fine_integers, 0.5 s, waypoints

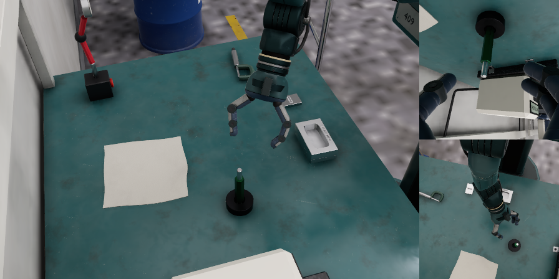R 506 59 936, 39 45 -80, -85 50 -13, 64, tips 0 -40 118, 10 39 119, -10 39 119. Camera 711 613 1555, -14 -67 -73, -97 26 -5
50602,5870,93628,-12975,21657,2582,6439,0,-3983,11803,967,3920,11888,-967,3873,11866

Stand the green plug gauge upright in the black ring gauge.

50445,5557,94132,-12988,21656,2620,6457,0,-3977,11718,967,3855,11896,-967,3861,11906
